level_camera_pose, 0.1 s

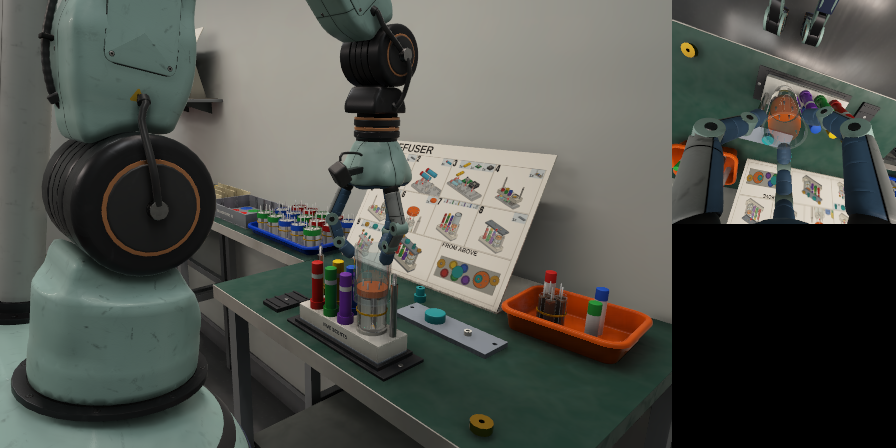R 53 200 633, 0 100 0, -46 0 89, 47, tips 0 -31 146, 27 16 146, -28 16 146. Base. Camera 360, 0 25 97, 100 0 0
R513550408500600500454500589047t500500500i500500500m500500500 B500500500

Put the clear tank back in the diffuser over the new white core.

R513551408500600500454500589032t500510497i487492495m513492495
